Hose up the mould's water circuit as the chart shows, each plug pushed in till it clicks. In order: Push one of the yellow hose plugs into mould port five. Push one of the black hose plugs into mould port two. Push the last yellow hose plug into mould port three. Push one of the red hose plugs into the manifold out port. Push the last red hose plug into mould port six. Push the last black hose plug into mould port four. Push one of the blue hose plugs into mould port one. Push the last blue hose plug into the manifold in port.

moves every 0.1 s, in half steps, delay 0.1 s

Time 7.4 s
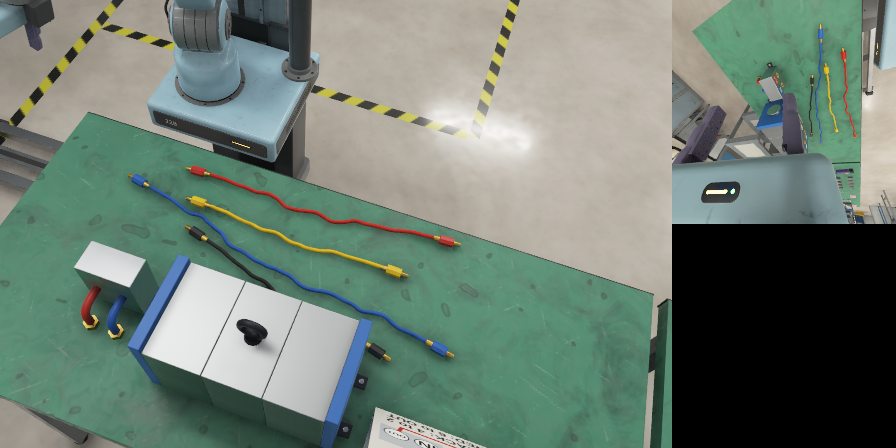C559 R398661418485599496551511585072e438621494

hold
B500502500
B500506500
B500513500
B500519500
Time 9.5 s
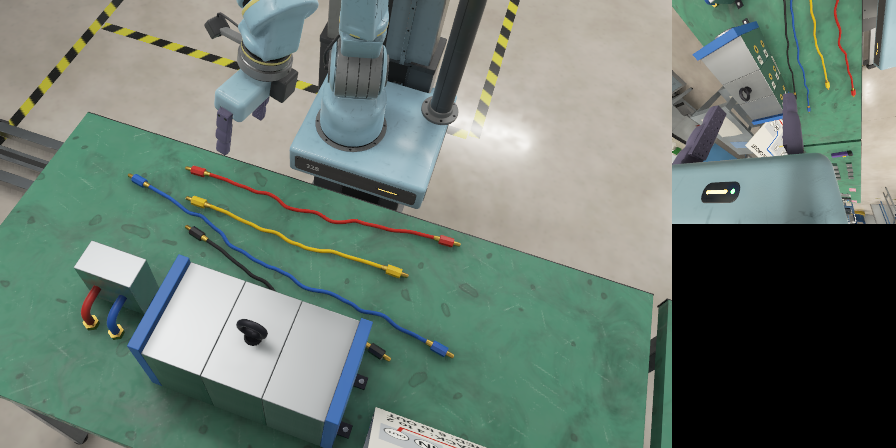C559 R483661388485599496551511585072e523621464

B499568500
B499566500
B500563500
B500561499
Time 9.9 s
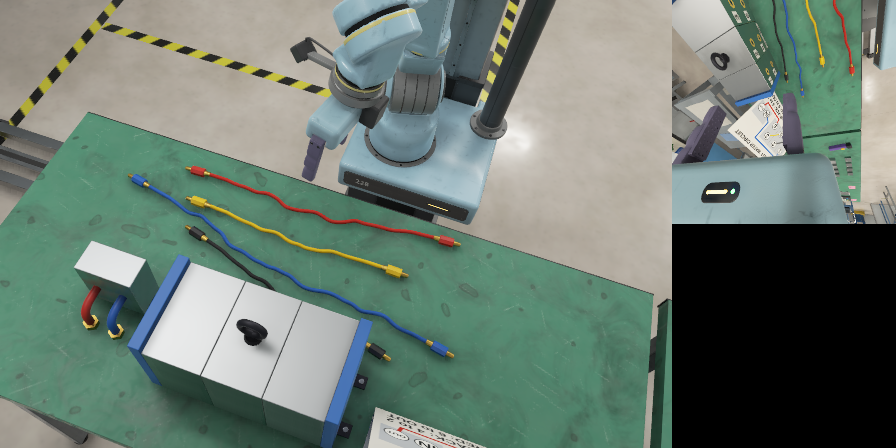C559 R515661377485599496551511585072e551621454

B500557499
B500552500
B499547500
B499544500
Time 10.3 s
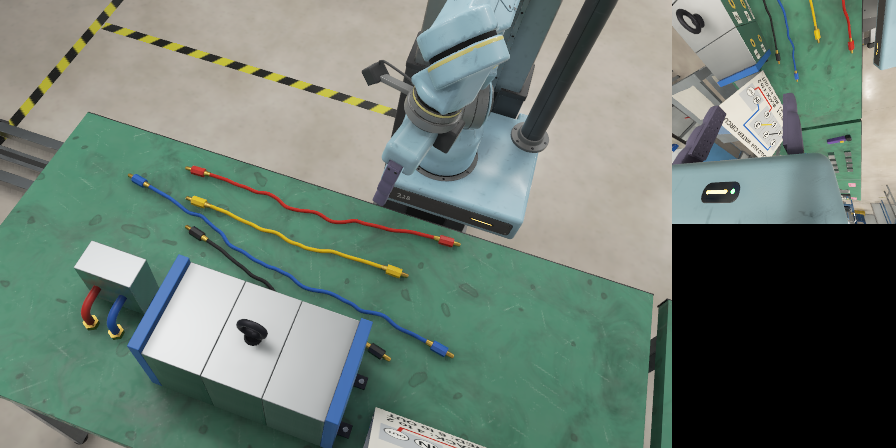C559 R535661370485599496551511585072e575621445

B500538500
B500532500
B500526500
B500520500
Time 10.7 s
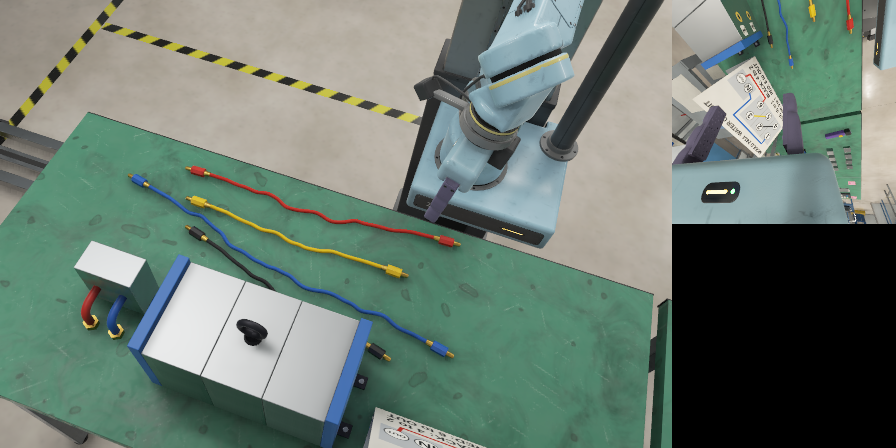C559 R553661364485599496551511585072e591621440

B500514500
B500507500
hold
hold
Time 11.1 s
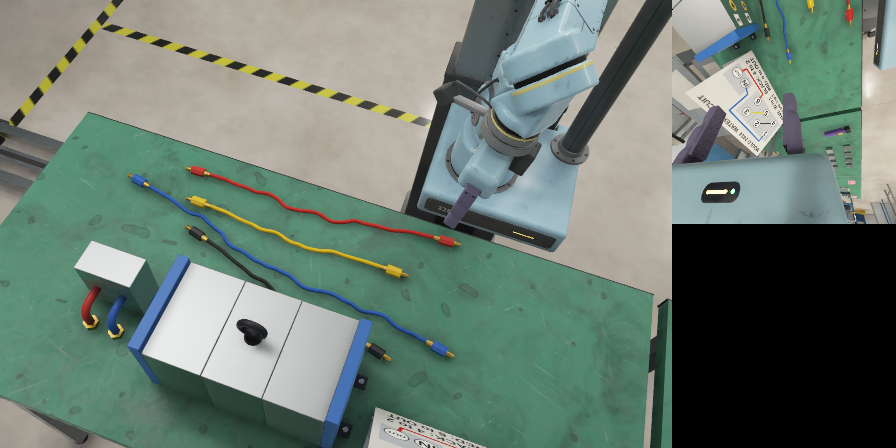C559 R557661362485599496551511585072e597621438

R490520492498492509500
R479542483496480517497
R469564473497466528507
R461576468494456534505
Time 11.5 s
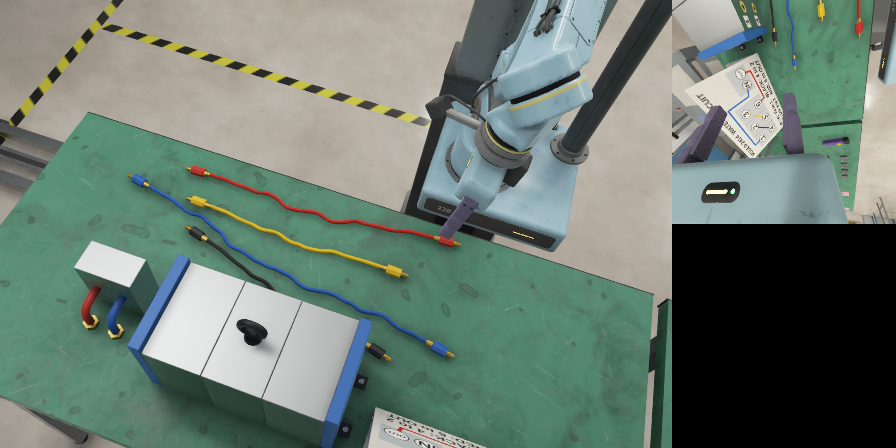C559 R554667360477597493541516590069e597621438

R459578467491448539500
R461572466489444540500
R466564469491442537497
R470560472493438539500
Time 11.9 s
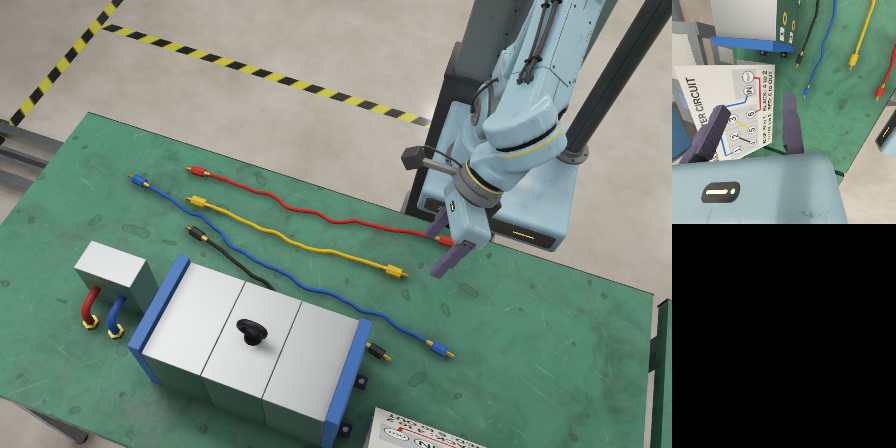C559 R546682354458588478504526596066e597621438

R475554475493434539497
R485548479495430538500
R491544482497428538496
R500534490497442530500
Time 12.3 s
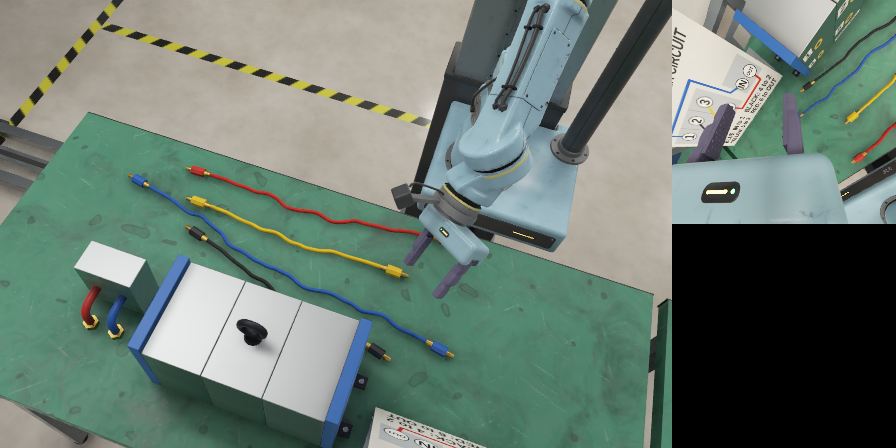C559 R540695348452572449445521581057e597621438

R505520495498464515500
R506512499500476508500
R504510499500482508500
R504510499500482508500e510500491
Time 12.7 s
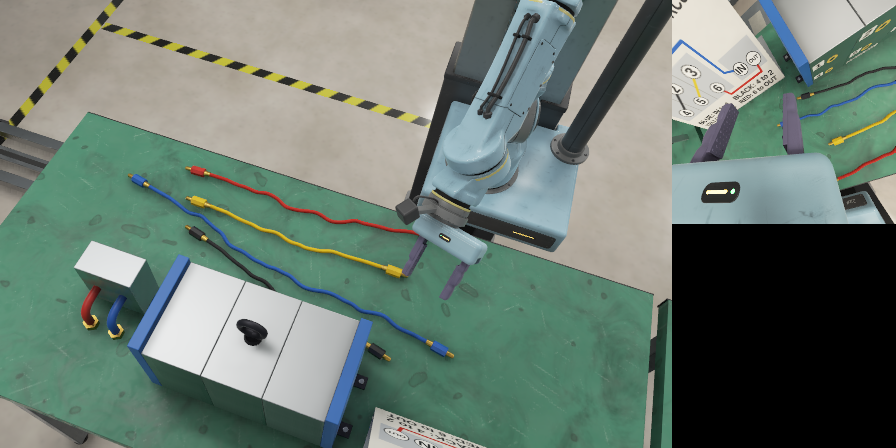C559 R541699347459566437425514565055e596621437

R504508499500482508500e514502488
R506508500499480511500e512502489
R504510501499480511500
R502510500500480510497
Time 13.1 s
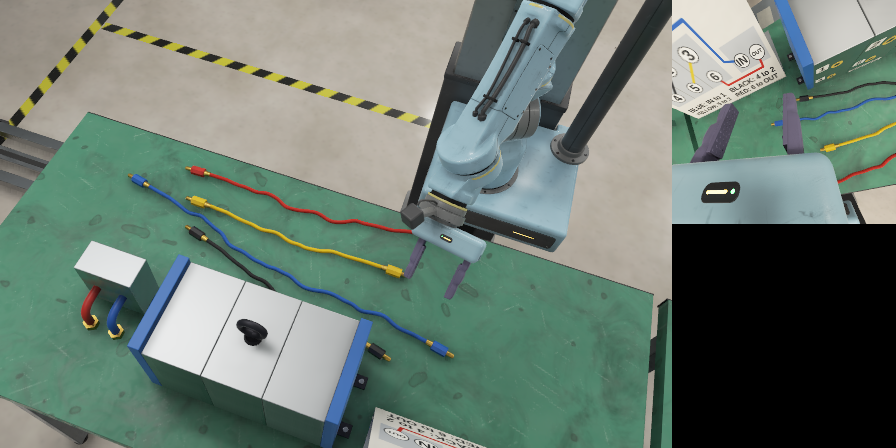C559 R542701346464563431415509552055e598622436

R511522503502460516507
R521532509500436525505
R527536516498426527500
R528538522498426525500
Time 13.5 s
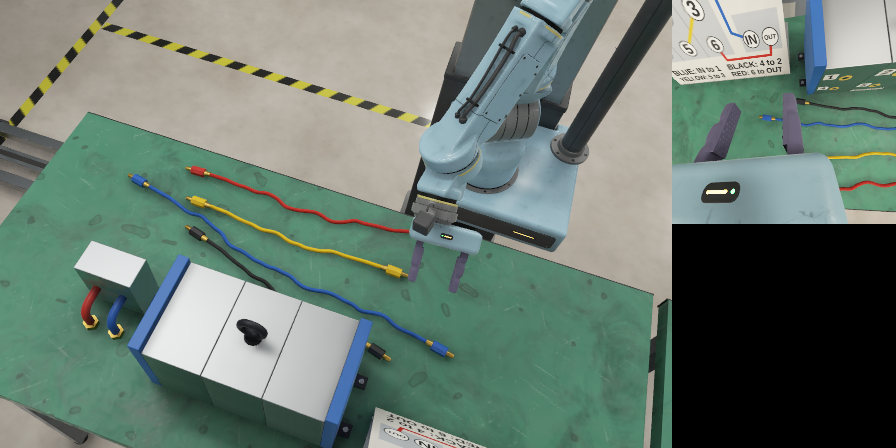C559 R545706348481559421402494519050e597622432

R526536531497426521496
R520534538498428517500
R515536544499428513494
R504538549501430504500
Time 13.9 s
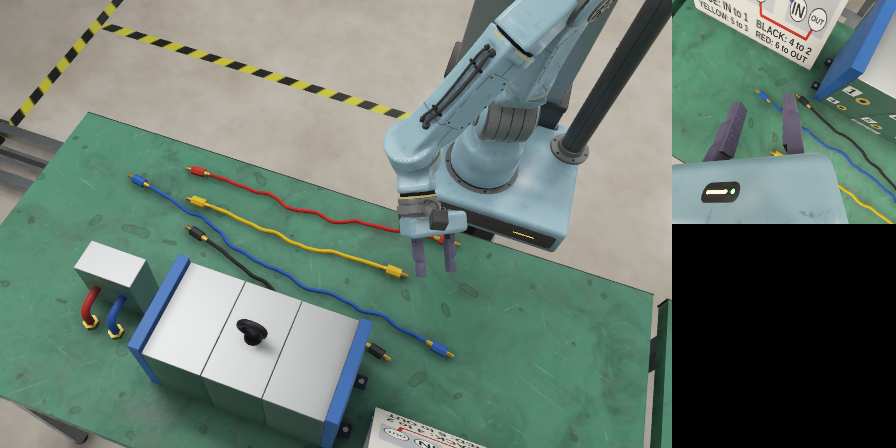C559 R550714354516557420409478466042e592625422

R491540554504430499500e435542419
R479542557507432494497e425552422
R470546553514436488500
R464548546519446485500
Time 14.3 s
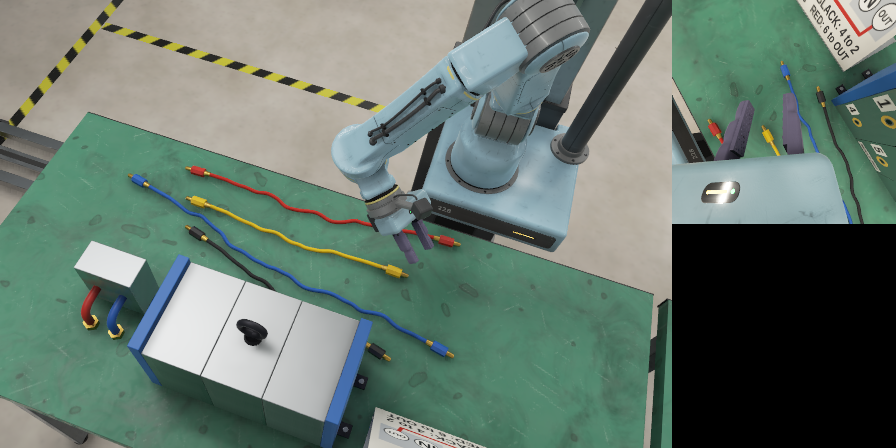C559 R548723366554559440437481424035e579633406

R467546533521458486500
R474538521518470489497
R483524513513480493500
R489516507509488496500
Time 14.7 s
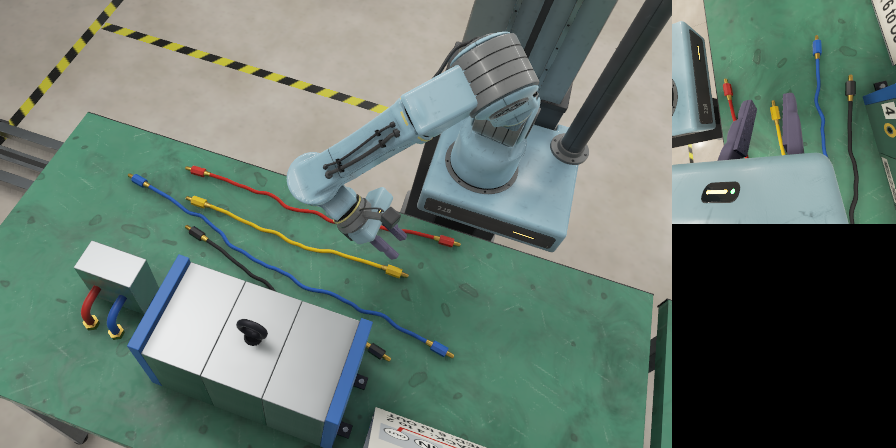C559 R542731372573560467461497408032e565645395

hold
hold
hold
R500500500
R502508501
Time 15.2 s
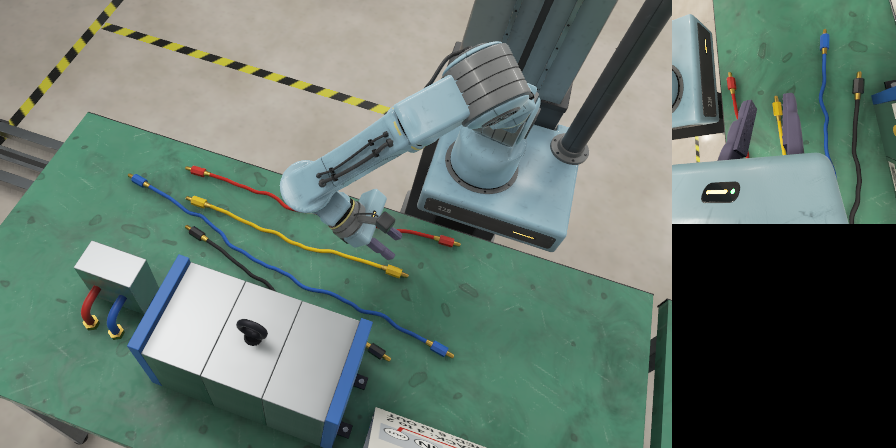C559 R541733373575560471464500407032e562648393

R506528507
R511550510
R513568511500498500500e488540462
R515580513e485552454
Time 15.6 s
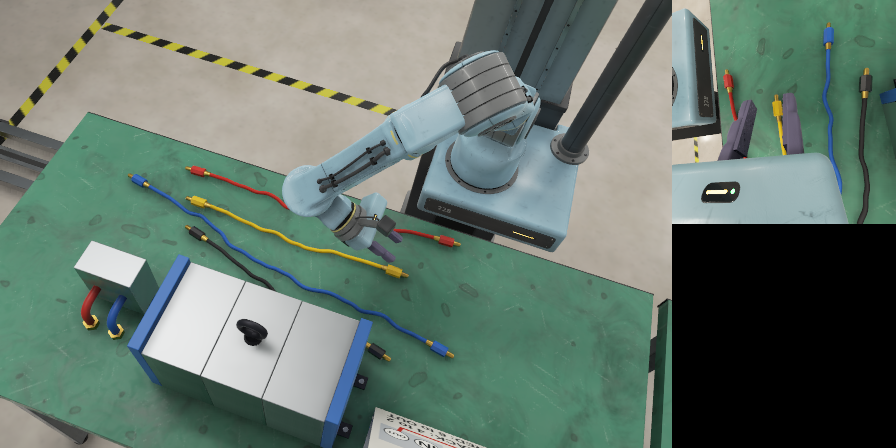C559 R542739374575560471464500407032e561651390

R515584513e481556455
R512578514e478556462
R508566508e480550470
R505552505e486540477
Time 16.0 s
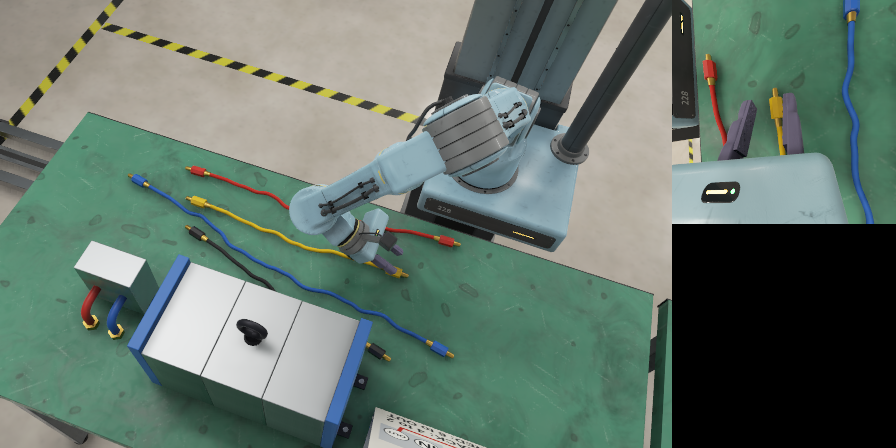C559 R545756377575560472465500406032e557663381

R503534503
R500522502500500500467
R501510504
R501502506
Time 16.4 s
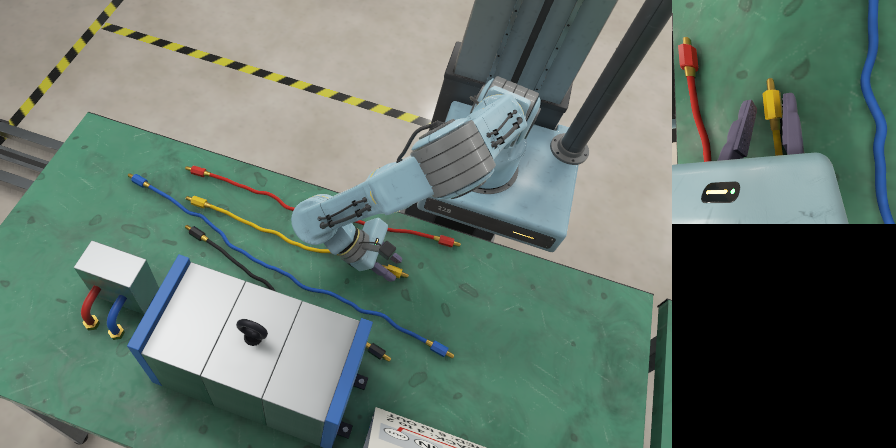C559 R546765378575560472465500406030e554669378

hold
hold
hold
hold
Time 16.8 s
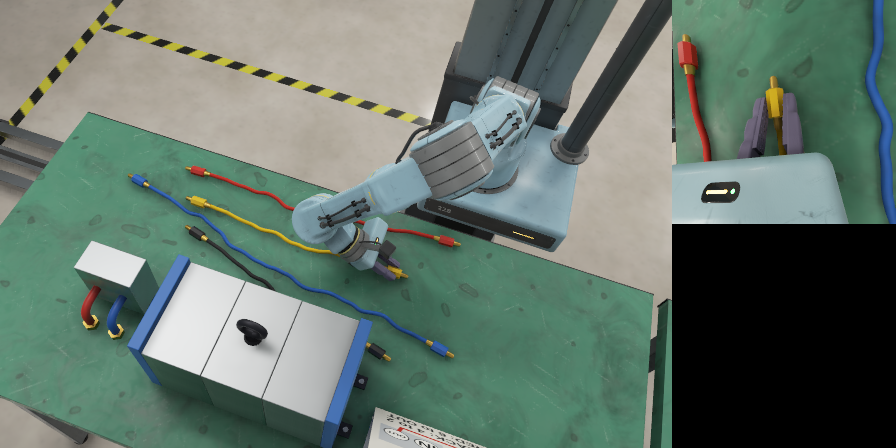C559 R546765378575560472465500406017e554669378

R495480495500510500500
R489460490500522500500
R475458483500534500500
R461468475500544500500
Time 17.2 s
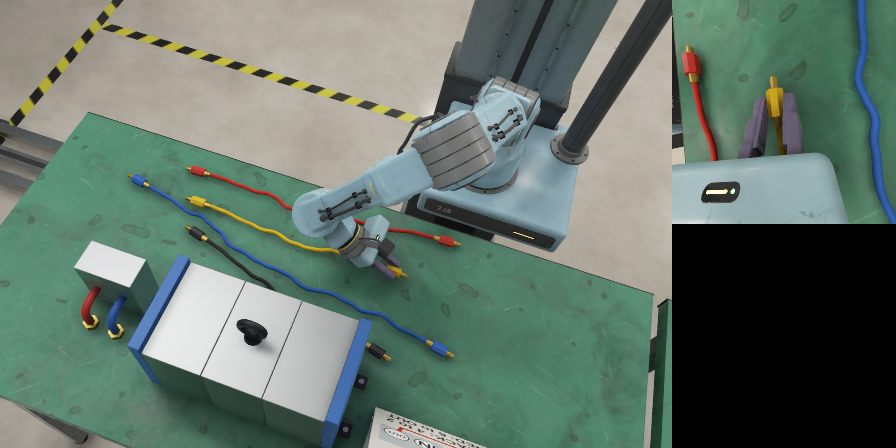C559 R545761377573560466458500409017e554665381

R448478474500548500500
R443486477500550500500e485486524
R439494478500548500500
R437498480500548502500
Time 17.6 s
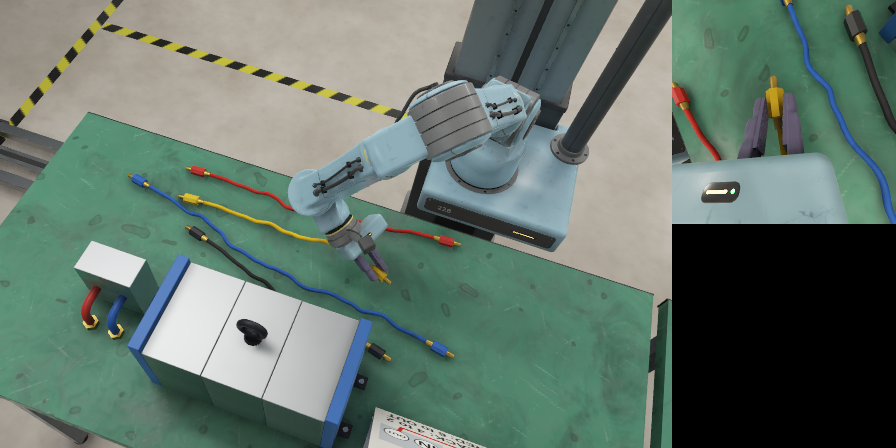C559 R535755372557560443429501430017e552660387

R438498482500550502500
R441496486500550500500
R440496490500550500500
R440496492500550502500
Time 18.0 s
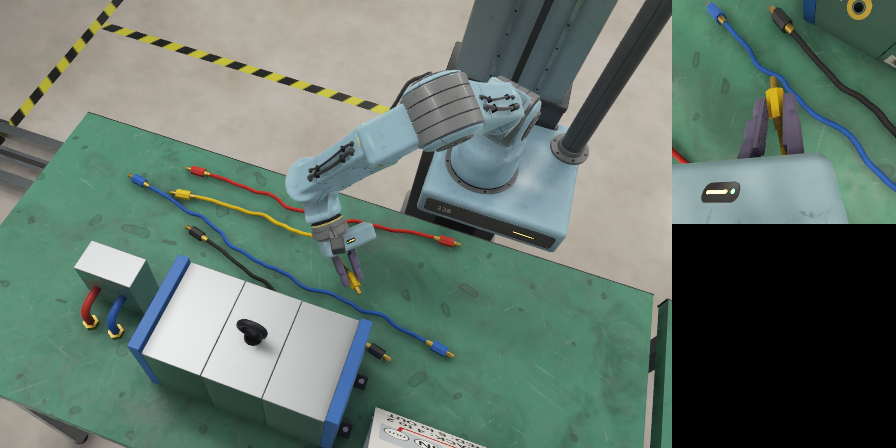C559 R521755368533560427408501460017e549658391

R445496495500550502500
R446496499500550500500
R444498499500548500500e509496496
R444498497500548502500
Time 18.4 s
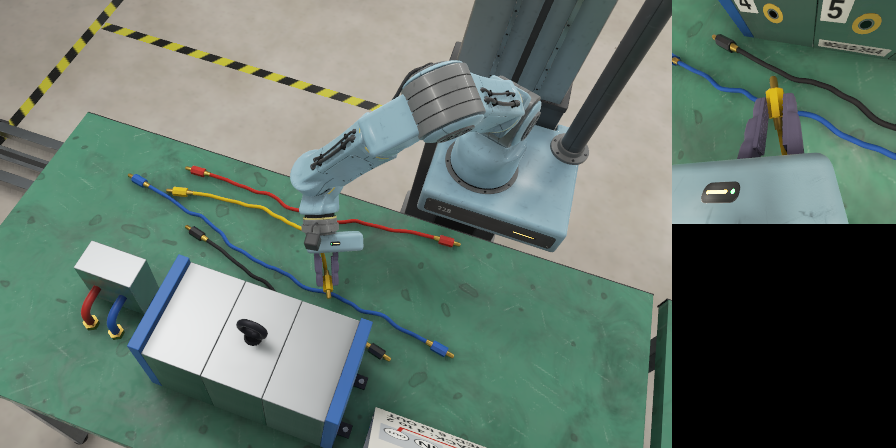C559 R509754368503560420400501497017e549656393

R448500490500542502500
R453500487500532500500
R460504481500522500500
R470504481500514502500
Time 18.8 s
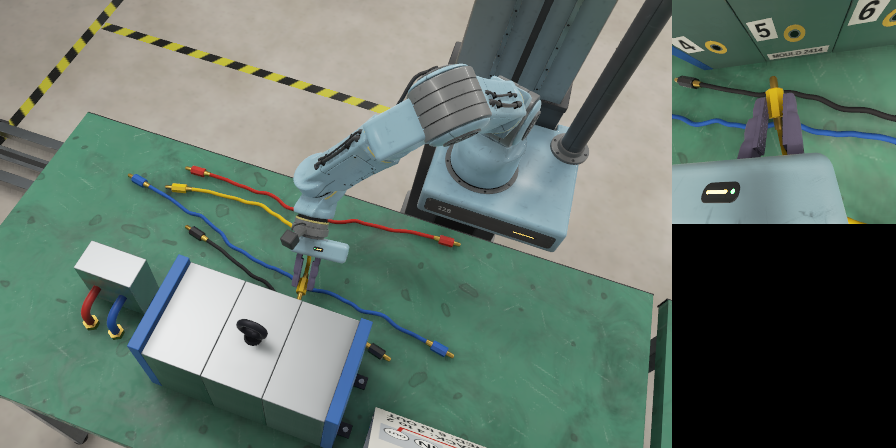C559 R497754366479560423404501527017e551656391

R485502487500508502500
hold
hold
hold
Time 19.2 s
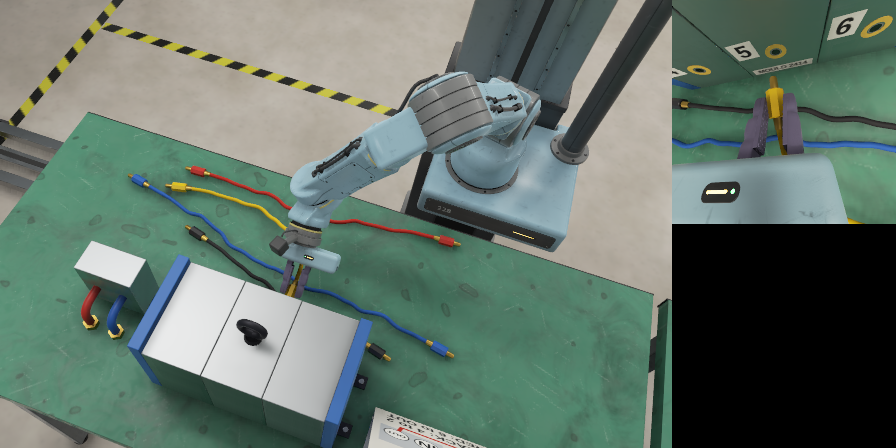C559 R493754364473560425406500534017e552658389

hold
R487500483
R475500465
R479502464
R490500476
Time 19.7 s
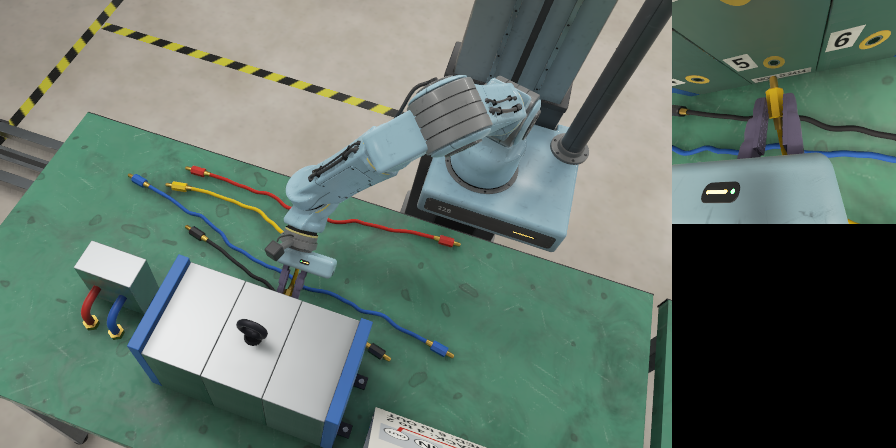C559 R491754361473560424406500534017e552659388

R493498479
R493500479
R492500475
R492500475
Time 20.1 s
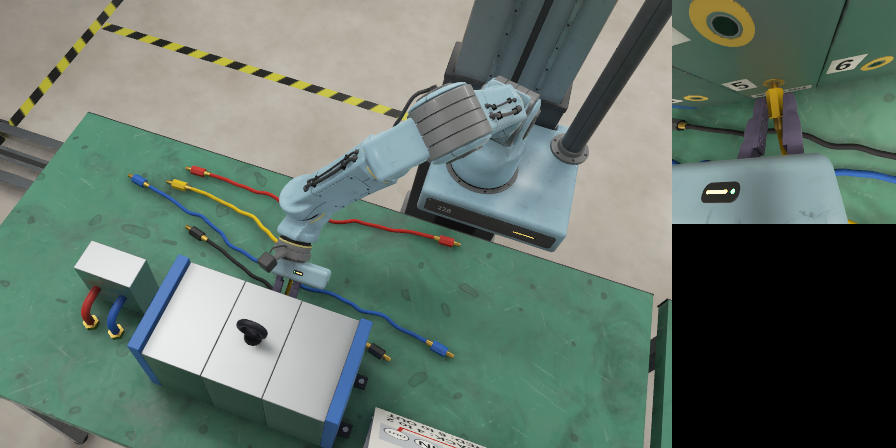C559 R488754355473560425406500534017e552660386

R492500477
hold
R499500494
R501500504
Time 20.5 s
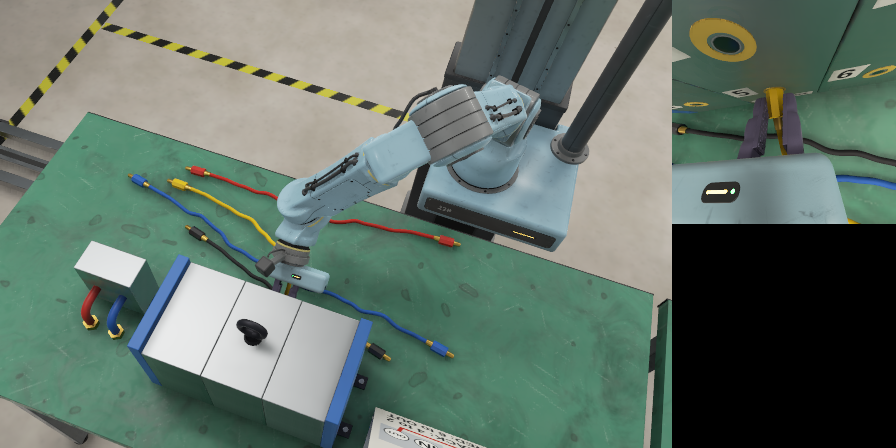C559 R488754354474561425406500533017e552661386

R501500506
hold
hold
R500500500
hold
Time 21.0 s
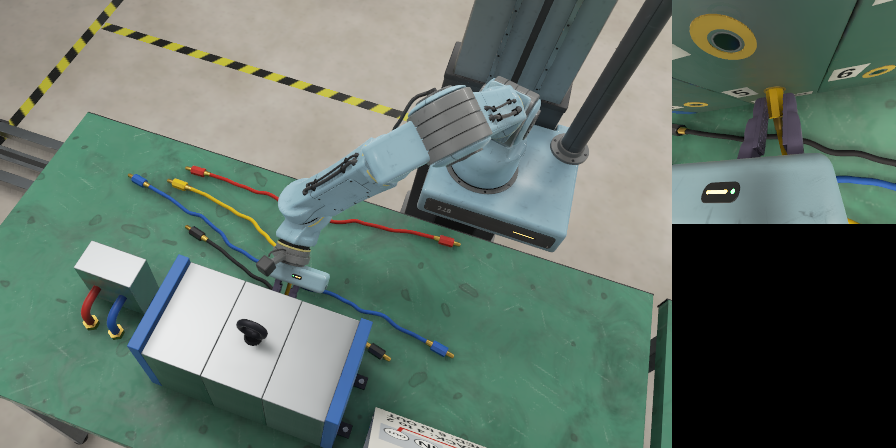C559 R488755354473559424406500534017e552661386

hold
hold
R500500502500500500515
R500500502500500500513
hold
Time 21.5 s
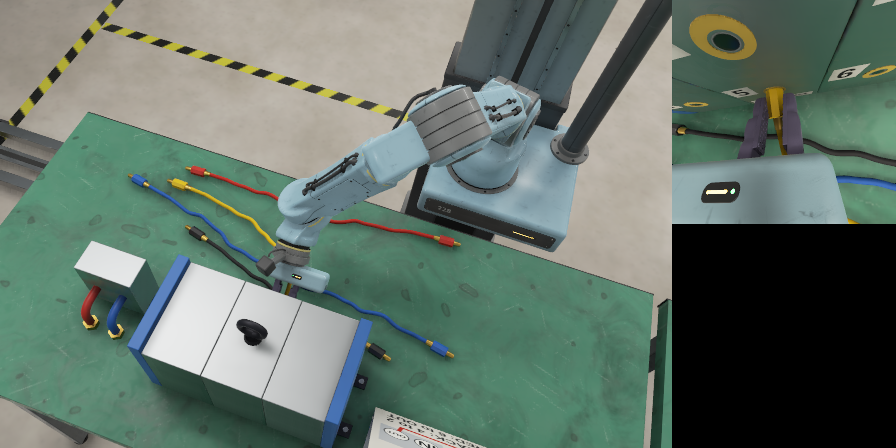C559 R488755354473560424406500534019e552661386

hold
hold
hold
R502478516
R500456535500506500500
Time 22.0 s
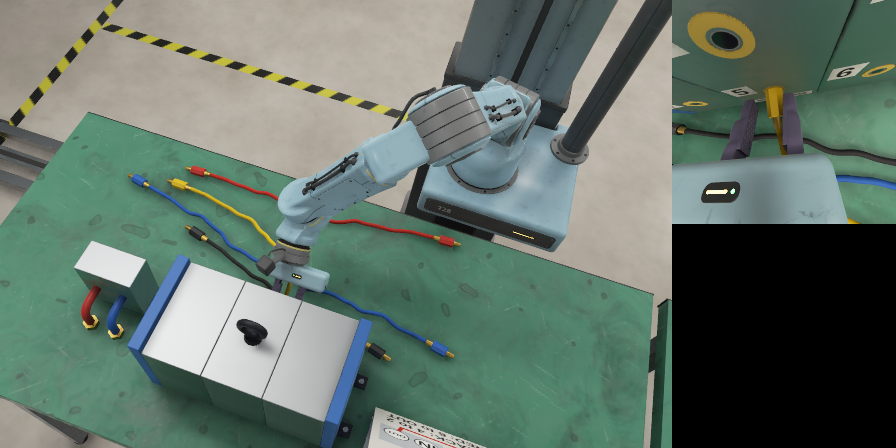C559 R488755354473560424406500534030e552661386

R484446553500522500500
R465448560500536500504
R459460560498546500500
R458474556498552500500
